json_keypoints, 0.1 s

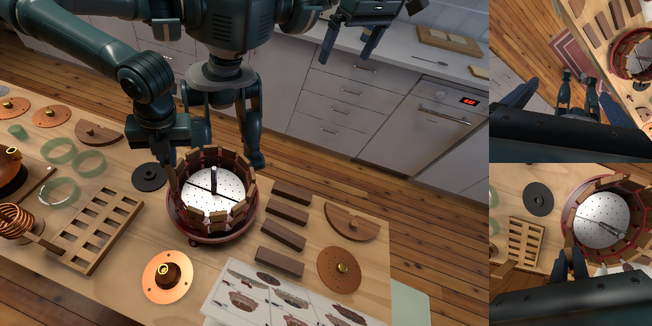R 455 -278 234, -1 -1 -100, 17 99 -1, 11. L 386 158 406, 0 0 -100, 0 -100 0, 110. Base. Camera 784 -262 653, -53 28 -80, 33 94 11
{"right": {"points": [455.7, -276.8, 354.0, 452.4, -292.9, 234.1, 457.6, -262.3, 233.9]}, "left": {"points": [385.6, 157.8, 525.5, 385.7, 92.7, 405.6, 385.6, 222.7, 405.4]}, "base": [0.0, 0.0, 0.000]}

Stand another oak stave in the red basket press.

{"right": {"points": [457.6, -277.5, 339.0, 455.2, -288.1, 219.0, 458.5, -268.4, 218.9]}, "left": {"points": [385.7, 157.8, 525.5, 385.8, 92.6, 405.5, 385.7, 222.6, 405.4]}}
